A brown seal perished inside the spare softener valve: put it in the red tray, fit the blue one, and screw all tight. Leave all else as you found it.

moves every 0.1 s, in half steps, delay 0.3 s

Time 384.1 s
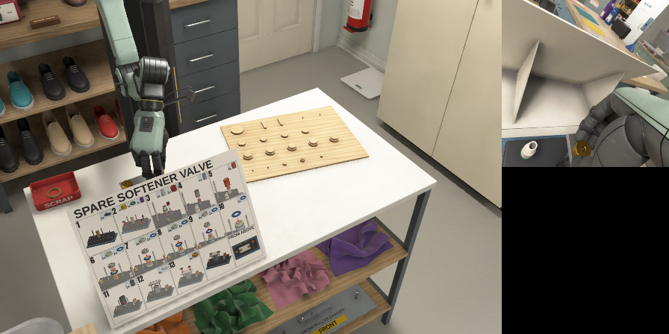C541 R437724499501600500477500403019t519537648i531574650m508575649r486551569e404712596

R500498500500552503500t500504499i500498499m500498499r500500501
R500498500500516503500t500499500i500501500m500501500r500499501
R500498500500470500500
R500500500501432498500i500501500m500501500
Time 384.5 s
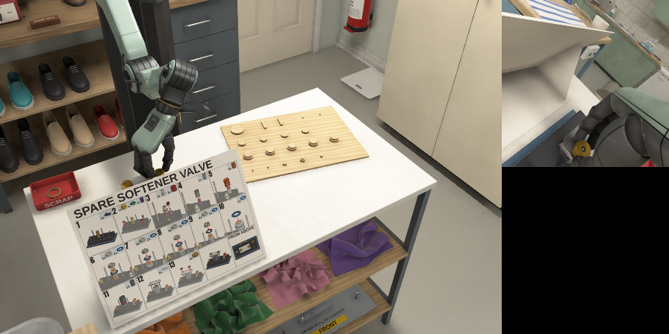C541 R437724499501600500427500432019t519536648i531574650m508575649r486552568e414704590

R499500502500418500500t500499500i500501500m500501500
R499500502500416500500t500497500i500503500m500503500
R499500502500416500500t500494500i499507500m500506500r500499503
R499500502500418497500t500495500r500499506
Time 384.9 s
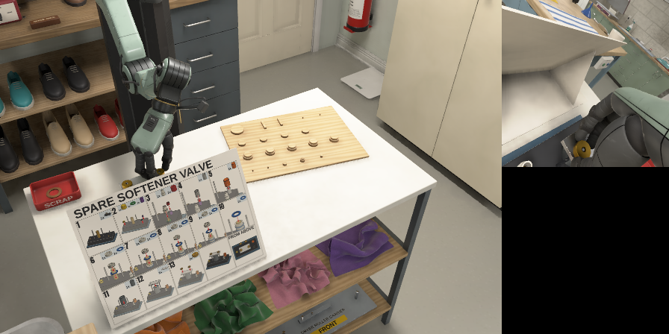C541 R437724499500600500450500414023t520535648i531576650m508576650r486551569e411707592

R497500500500420497500t500498500i500504500r500498508
R498500499501420498500r500499507
R498500499501420498500r500499505
R498500499500420497500
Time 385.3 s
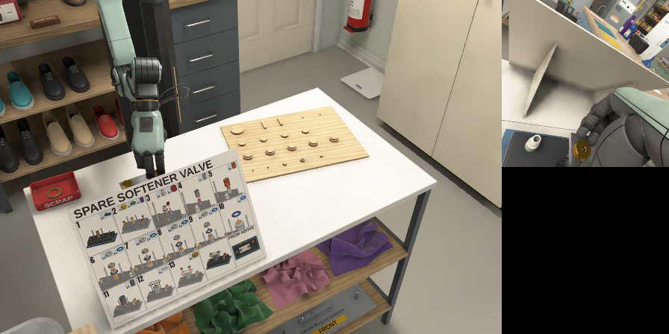C541 R437724500499600500511500401034t519529648i530583650m508582650r486550573e401712596

R500502500500418497500r500500502
R500500500501418498500
R498500499501416498500
R498498499501414498500t500499500
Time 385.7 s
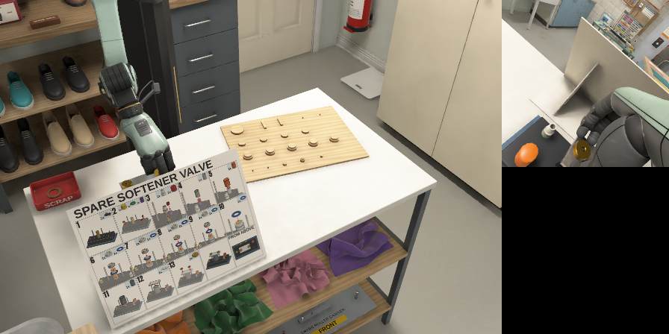C541 R436724499499600500566500425034t519530648i531583650m508583650r486548579e394711591

R498498499501420498500t500502500i500496500m500497500
R498498499503430500500t500506500i500493500m500493500
R500498500503450500500t500510500i500490500m500490500
R500498500501474498500t500509500i500495500m500495500
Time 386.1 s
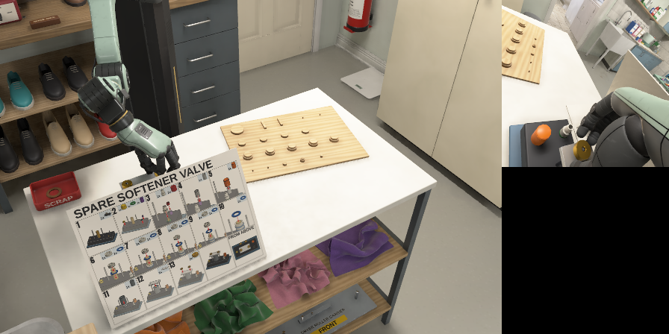C541 R436724499499600499598501480034t519530648i531583650m508583650r486548580e392703580

R500500500501512498500t500499501i499500500m501500500
R499500502500554500500t501504499i499497499m500498499r500500499
R500500503500576500500t501511496i499493497m500494497r500500496
R500500503500582500500t502516495i499490497m499491497
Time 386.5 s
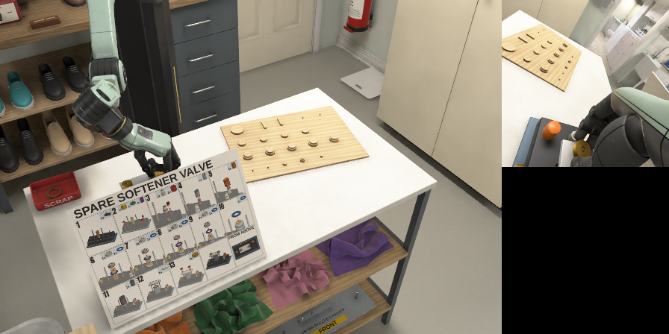C541 R436724499500600500600500509021t519536649i531576650m508576650r486548580e392694571

R502500501500584500500r500500496
R500498500500584500500t502516496i498491498m499491497r500500497
R500498500499582502500r500500497
R502500501499582502500r500501497
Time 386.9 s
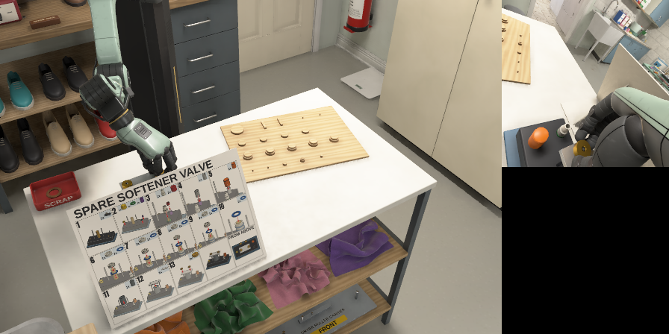C541 R436724499500600501589500454019t519537648i531575649m508575649r486549576e391705582

R500500500499582502500m500492497r500501497
R500500500499582502500
R500500500499580502500t502516495r500501497
R502500501499580502500
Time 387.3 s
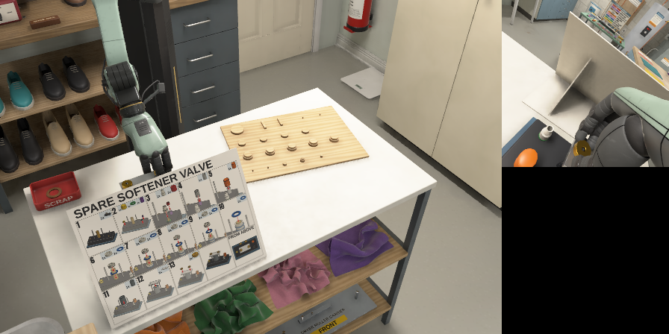C541 R437724499501600501543500410018t519537648i531574650m507574650r486549572e395712592

R502500501500582503500
R500500500500582503500r500501498
R500500500502582501500
R500498500502582501500t502514496i499492498
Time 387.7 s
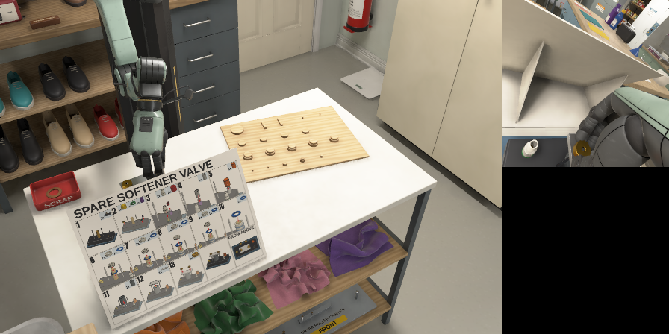C541 R437724499501600500482500402018t519537648i531574650m508574650r486550569e403712596

R500498500500562503500t501506498i500496499m500497499
R500498500500528503500t499500500i500501500m500501500r500499501
R500498500502482501500t500499500
R500500500501440498500i499501500m500501500
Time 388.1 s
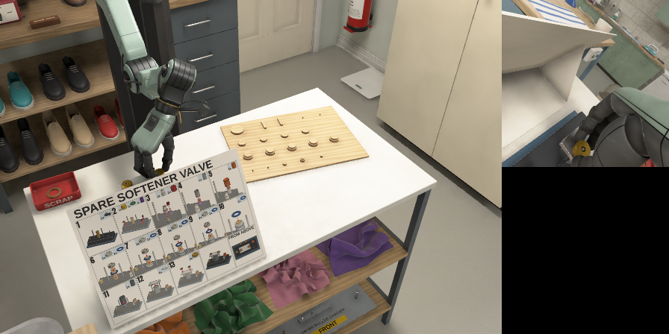C541 R437724499500600500428500430018t519537648i531574650m508574650r486551568e413705590

R499500502501420498500t500499500i500501500m500501500
R499500502500416500500t500499500i500502500m500502500
R499500502498416499500t500495500i500506500m500506500r500500502
R499500502500418497500t500494500i500507500m500506500r500499506
